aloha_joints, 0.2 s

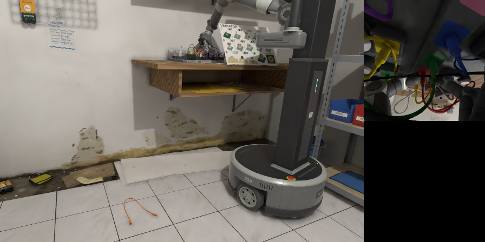R joints -20 63 -46 74 43 97 110, 726 81 916, -1 52 -86, -100 -2 0, 16, tips 0 -21 158, 30 124 157, 0 19 160, -30 121 160. Torso joints 769. Base. Camera -717 1423 928, 74 -61 -28, -63 -78 3
[-0.357, 1.092, -0.804, 1.283, 0.744, 1.702, 1.928, 0.11, 0.000, -0.021, 0.158, 0.030, 0.124, 0.157, 0.000, 0.019, 0.160, -0.030, 0.121, 0.160, 0.769, 0.000, 0.000, 0.000]

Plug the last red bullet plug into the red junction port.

[-0.358, 1.075, -0.807, 1.287, 0.730, 1.712, 1.928, 0.12, 0.000, -0.022, 0.158, 0.030, 0.132, 0.150, 0.000, 0.020, 0.160, -0.030, 0.125, 0.156, 0.769, 0.000, 0.000, 0.000]
